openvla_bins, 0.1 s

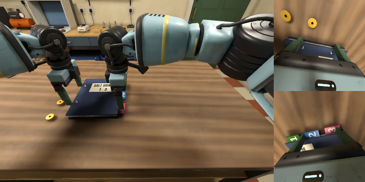R -60 19 444, 1 75 66, 2 66 -75, 104. L -260 5 460, -2 76 65, -2 -66 76, 104. Base. Head -11 41. Camera 341, 0 -75 -66

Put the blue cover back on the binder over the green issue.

129 127 127 128 128 128 241 127 127 127 128 128 128 240 128 128 128 128 128
